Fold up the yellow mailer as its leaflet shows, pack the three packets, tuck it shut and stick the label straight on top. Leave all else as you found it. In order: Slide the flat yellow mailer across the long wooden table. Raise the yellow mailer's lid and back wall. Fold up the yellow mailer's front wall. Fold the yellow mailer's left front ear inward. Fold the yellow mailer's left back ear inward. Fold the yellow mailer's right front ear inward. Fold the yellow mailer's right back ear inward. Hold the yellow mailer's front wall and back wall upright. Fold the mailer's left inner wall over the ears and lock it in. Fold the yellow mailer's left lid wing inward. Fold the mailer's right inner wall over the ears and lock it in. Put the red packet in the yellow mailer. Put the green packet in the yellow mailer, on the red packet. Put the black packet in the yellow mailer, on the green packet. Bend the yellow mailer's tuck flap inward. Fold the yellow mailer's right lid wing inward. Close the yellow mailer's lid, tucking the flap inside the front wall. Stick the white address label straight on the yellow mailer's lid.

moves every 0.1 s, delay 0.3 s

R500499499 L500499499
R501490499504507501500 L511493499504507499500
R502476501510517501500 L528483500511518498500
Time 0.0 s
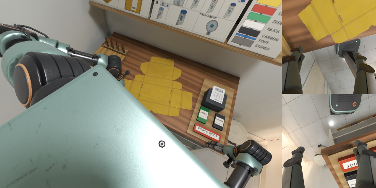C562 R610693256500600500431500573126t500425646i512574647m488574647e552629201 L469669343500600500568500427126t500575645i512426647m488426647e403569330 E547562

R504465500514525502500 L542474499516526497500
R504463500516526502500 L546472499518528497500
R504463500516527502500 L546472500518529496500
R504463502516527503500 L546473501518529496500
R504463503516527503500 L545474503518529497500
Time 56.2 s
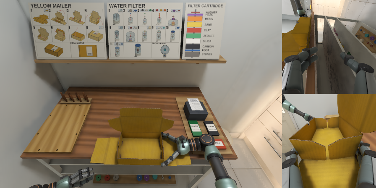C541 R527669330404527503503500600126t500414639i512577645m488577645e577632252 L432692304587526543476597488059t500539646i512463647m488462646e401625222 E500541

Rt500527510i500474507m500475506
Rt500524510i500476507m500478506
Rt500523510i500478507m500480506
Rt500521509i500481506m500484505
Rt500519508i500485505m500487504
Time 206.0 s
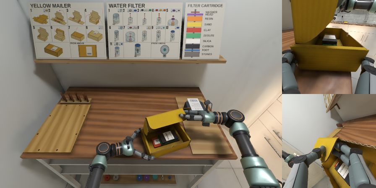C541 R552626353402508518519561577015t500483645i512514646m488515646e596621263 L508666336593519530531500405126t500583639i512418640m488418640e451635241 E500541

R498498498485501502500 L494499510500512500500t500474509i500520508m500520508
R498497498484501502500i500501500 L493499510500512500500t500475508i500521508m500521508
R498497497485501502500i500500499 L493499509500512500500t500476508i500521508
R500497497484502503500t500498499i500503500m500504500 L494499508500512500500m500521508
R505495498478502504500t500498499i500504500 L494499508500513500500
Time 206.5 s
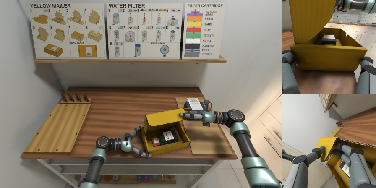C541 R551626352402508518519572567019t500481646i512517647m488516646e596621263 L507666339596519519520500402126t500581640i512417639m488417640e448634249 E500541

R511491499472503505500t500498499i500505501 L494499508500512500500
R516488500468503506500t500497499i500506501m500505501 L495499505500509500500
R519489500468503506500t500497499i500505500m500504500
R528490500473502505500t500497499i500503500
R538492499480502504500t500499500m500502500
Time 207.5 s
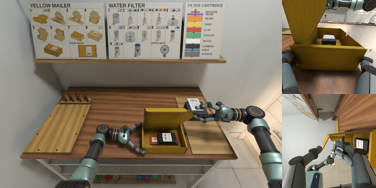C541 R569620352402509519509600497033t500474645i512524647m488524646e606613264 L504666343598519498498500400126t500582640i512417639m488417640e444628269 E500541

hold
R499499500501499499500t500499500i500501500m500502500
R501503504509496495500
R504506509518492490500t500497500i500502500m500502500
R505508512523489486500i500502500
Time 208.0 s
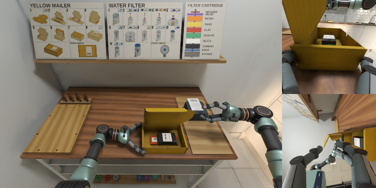C541 R577619352402509519508599492032t500475646i512524647m488524647e608610265 L504666343598519498498500400126t500582640i512417639m488417640e444628269 E500541

R506508513525489485500t500497500i500503500m500502500 Lt500477508i500522509m500522508
R506509513525489485500m500502500
R507508512525489485500t500498500i500503500m500503500
R506508512525489485500t500498500
R506508512525489485500t500497500i500503500m500503500
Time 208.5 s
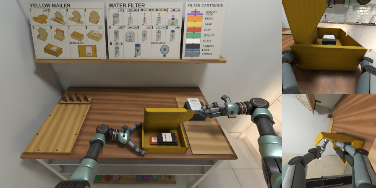C541 R580624357403523509525593528039t500471646i512527647m488527647e604605278 L504666343598519498498500400126t500582640i512418640m488418640e444628269 E500541

R505509511525489485500
R504508511525489485500t500497500i500503500m500503500
R502508511526489485500
R500508510525489485500t500498500i500503500m500503500
R499508510524489485500t500498500
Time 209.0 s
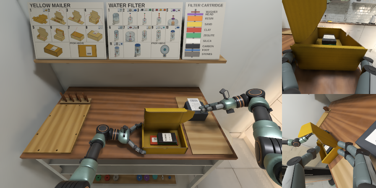C541 R584629364410544506535564569045t500468646i512531647m488530647e601596289 L504666343598519498498500400126t500582640i512417640m488418640e444628269 E500541

R498509510525489485500t500497500i500503500m500503500
R497509510525490486500t500498500i500502500
R497509510525490486500t500498500i500502500m500502500
R493507513523490487500m500502500
R487506516521491488500
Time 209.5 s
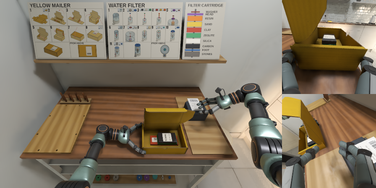C541 R585635370423562512530518594052t500465646i512534647m488534647e599597289 L504666343598519498498500400126t500582640i512417640m488418640e444628269 E500541

R473503513513494494500t500499500
R463499507505497500500
R471497502500499503500
hold
R498499498
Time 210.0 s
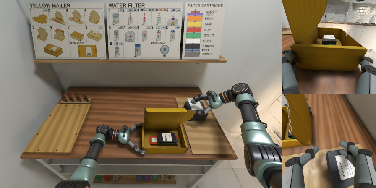C541 R577639377431569523516483597055t500463646i512535647m488536647e595603287 L504666343598519498498500400126t500582640i512418640m488418640e444628269 E500541

hold
R499499497
R499499488501500502500
R500499476502499505500
R498500469503497506500
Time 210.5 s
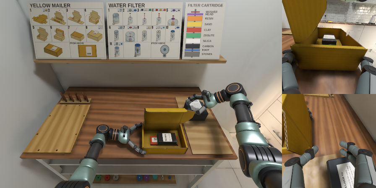C541 R572638378430567523516483597055t500463646i512535647m488536647e592605287 L504666343598519498498500400126t500582640i512418640m488418640e444628269 E500541

R495500468504495506500
R489502473502494509500
R483503477500494513500
R479503484496497515500
R477503488494499516500t500499500m500499500 Li500520507m500520507
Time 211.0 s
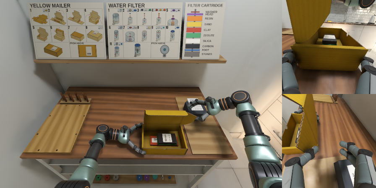C541 R571638367425561523513480597055t500464646i512535647m488536647e597611277 L504666343598519498498500400126t500583640i512418640m488418640e444628269 E500541

R473502491494501514500 L500499500
R469502493496502512500t500500501i500496500m500497500 Lt500475509i500518506m500518506
R469503495498501508500t500501501i500498500m500498500
R472503497500501505500t500506499i500494499m500495499 L500499500500498500500
R479503499t500512497i500491498m500491498
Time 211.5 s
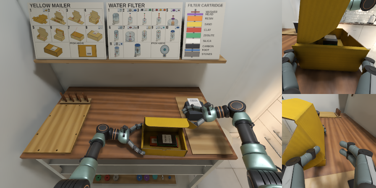C541 R560640359410541516513490599050t500468645i512535647m488535647e596615272 L504666343598519496496500400126t500585638i512420641m488420641e443627270 E500541

R485503500501501501500t500513497i500489498m500489498 Lt500473510i500515506m500516506
R490502501501501501500t500512497i500489498m500489498
R491502501t500508498i500491499m500491499
Rt500508498i500492499m500492499 Lt500472510m500515505
Rt500507499i500492499m500492499
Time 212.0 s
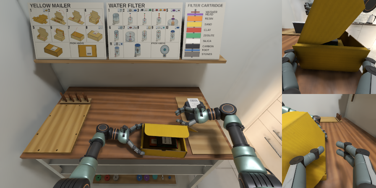C541 R551640359408535515513491599027t500481643i512524645m488525645e590619272 L504666343598519495495500400126t500585638i512421641m488421642e443627271 E500541

Rt500507499i500493499m500493499
Rt500506499i500493499m500493499
Rt500505499i500494499m500494499
Rt500504499i500495499m500495499
Rt500504499i500495499m500495499
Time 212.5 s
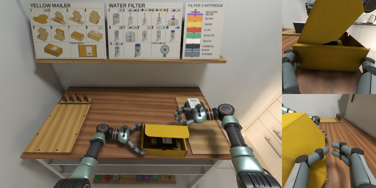C541 R549641360407534516514491599003t500493640i512512643m488513643e589620272 L504666343598519496496500400126t500584638i512420641m488420641e444627270 E500541

Rt500503500m500496500 Lt500472510i500516506m500516506
Rt500503500i500496500m500496500
Rt500499502i500499501m500500501
Rt500494503i500503502m500504502
R499499499t500494503i500504502m500504502
Rt500497502i500501501m500501501 Lt500471510i500515505
R499499499t500504499i500496499m500496499
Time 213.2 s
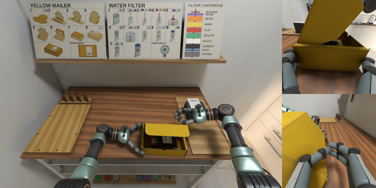C541 R549641360408534517514491599000t500498641i512507644m488507643e589620272 L504666343598519496496500400126t500584638i512419641m488420641e444627270 E500541

Rt500510496i500491497m500491497
Rt500508496
Rt500490504i500503502m500503502
Rt500487505
Rt500487505i500504502
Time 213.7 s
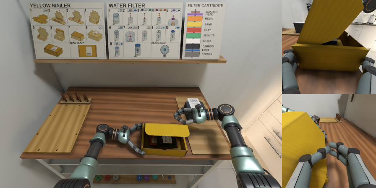C541 R549641360408534517514491599000t500498642i512507645m488507644e589620272 L504666343598519496496500400126t500584639i512419641m488419641e444627270 E500541

Rt500487503i500505501m500505501
R500499498t500489501i500505500 Lt500470510i500515506m500515506
R501499498t500492500i500503500
R502499498t500491499i500506500m500506500
R502499498t500494499i500504500m500504500
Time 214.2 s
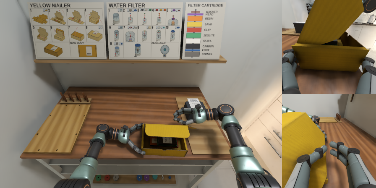C541 R549641360408534517514491599007t500486647i512510647m488510646e589620272 L504666343598519496496500400126t500584639i512419641m488419641e444627270 E500541

R503499498t500491499i500507500m500507500
R504499498t500494499
R507499498t500491499i500508500m500508500
R509499497
R512500497t500492499i500508500m500508500
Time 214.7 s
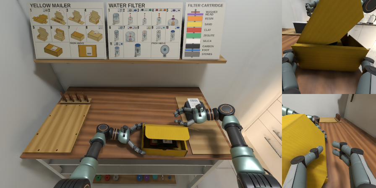C541 R550641360408534517514491599023t500476646i512516646m488516646e590619272 L504666343598519496496500400126t500583639i512418640m488418641e444627270 E500541

R514500497t500493499i500507500m500507500
R518499497t500492499i500507500m500507500
R521499496t500493499i500507500m500507500
R523499496t500493500i500507500m500507500
R525498496499501500500t500492500i500506500m500506500
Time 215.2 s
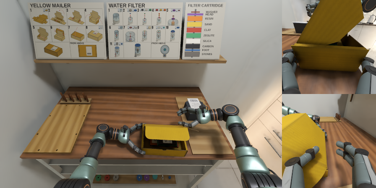C541 R555641359408534517514491599046t500465645i512527647m488527646e593618271 L504666343598519496496500400126t500583639i512418640m488418641e444627270 E500541

R520489498491504503500t500494501
R512479501481507506500t500494501i500504500m500504500
R506473502475509508500
R503471502473510508500t500496501i500504500m500504500
R500472500473510508500
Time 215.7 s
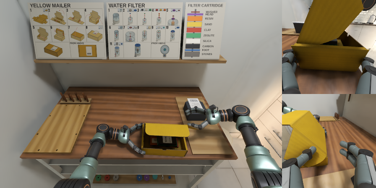C541 R566641358408534517516493598061t500458644i512536647m488536647e598614271 L504666343598519496496500400126t500583639i512418640m488418641e444627270 E500541

R497471499473510509500t500498500i500503500m500503500
R493472498473510509500t500502500
R492473498475510508500t500504500
R494481498483507505500i500501500m500501500
R497491499492503503500
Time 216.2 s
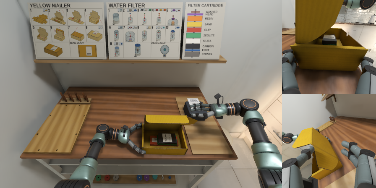C541 R569627359406529518529539588071t500452645i512540647m488540647e602612271 L504666343598519497497500400126t500582640i512417640m488417641e444627270 E500541

R498498499
Rt500501500
R500500498502499499500t500503500i500497500m500497500
R508503496510498497500i500498500m500498500
R518508494520496495500t500506500i500495500m500495500
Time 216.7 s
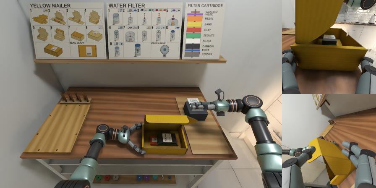C541 R566619359406526521533565568069t500456645i512542647m488542646e603612270 L504666343598519498498500400126t500582640i512417640m488417640e444628270 E500541

R523512492525495493500i500495500m500495500
R523513492526494492500t500505500i500495500m500495500
R517515491526494492500t500505500i500495500m500495500
R513516489527494493500t500505500i500495500m500495500
R507519488527494493500t500505500i500495500m500495500
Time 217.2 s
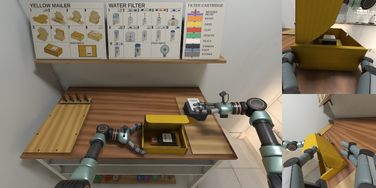C541 R571621358406527522533550580061t500460646i512539647m488539647e607611267 L504666343598519498498500400126t500582640i512417640m488417640e444628269 E500541

R504520488527495493500t500508500i500492500m500492500
R500520488527495493500t500505500i500495500m500495500
R497520488525495493500t500505500i500495500m500495500
R489514492519496494500t500505500i500495500m500495500
R480508497512497496500t500505500i500495500m500495500
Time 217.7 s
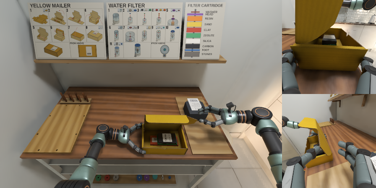C541 R579631353407528526527499596045t500469646i512530647m488530647e609611261 L504666343598519498498500400126t500582640i512417640m488417640e444628270 E500541

R474501501506498498500t500505500i500495500m500495500
R473499503t500505500i500495500m500495500 Li500519507
R481498502t500505500i500495500m500495500
Rt500505500i500495500m500495500
Rt500505500i500495500m500495500
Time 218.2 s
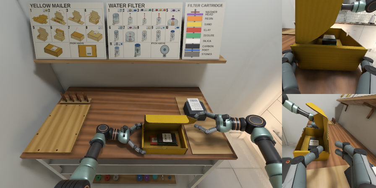C541 R573638350408527528519469593029t500477646i512523647m488523647e607616257 L504666343598519498498500400126t500582640i512417640m488417640e444628270 E500541

Rt500505500i500495500m500495500
Rt500505500i500495500m500495500
Rt500505500i500495500m500495500
Rt500505500i500495500m500495500
Rt500505500i500495500m500495500
